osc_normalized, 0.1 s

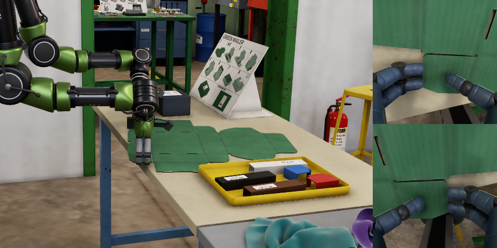R 457 -144 803, 1 14 -99, -13 -98 -14, 28, tips 0 -23 129, 12 23 131, -12 23 131. L 498 208 804, -2 -14 -99, -12 -98 14, 27, tips 0 22 130, 12 -22 131, -12 -22 131. Base. Camera 204 -1837 1384, 21 94 -26, 98 -21 3

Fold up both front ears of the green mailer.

[0.002, 0.008, 0.038, 0.038, 0.000, -0.001, 0.56, 0.000, 0.000, 0.000, 0.000, 0.002, 0.006, 0.000, 0.000, 0.000, 0.002, -0.010, 0.039, -0.020, 0.005, -0.008, 0.58, 0.000, 0.000, 0.000, 0.000, 0.000, 0.000, 0.000, 0.000, 0.000, 0.000, 0.000, 0.000]
